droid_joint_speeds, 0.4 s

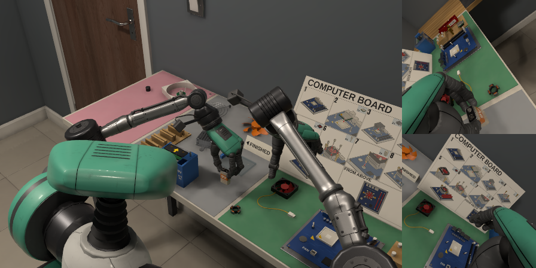R joints 141 43 -86 106 -89 93 -117, 502 -103 279, -1 0 -100, 100 0 -1, 96, tips 15 -12 123, 21 106 124, 4 106 125, -13 107 122, -28 104 102. L joints 95 48 -66 92 108 -79 -41, 547 125 92, 1 0 -100, -9 100 0, 20, tips 15 -28 124, 24 -63 125, 5 -63 125, -9 -40 60, -21 -40 54. Torso joints 151. Base. Camera -165 -515 901, 57 59 -58, 70 -71 -3

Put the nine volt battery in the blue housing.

[0.00, 0.00, 0.00, 0.00, 0.00, 0.00, 0.00, 0.00, 0.000, 0.000, 0.000, 0.000, 0.000, 0.000, 0.000, 0.000, 0.000, 0.000, 0.000, 0.000, 0.000, 0.000, 0.000, 0.37, 0.15, -0.04, 0.23, -0.22, -0.10, 0.85, 0.94, 0.000, 0.000, 0.000, 0.000, 0.000, 0.000, 0.000, 0.000, 0.000, -0.002, 0.000, -0.004, -0.002, -0.002, -0.008, -0.001, 0.000, 0.000, 0.000]
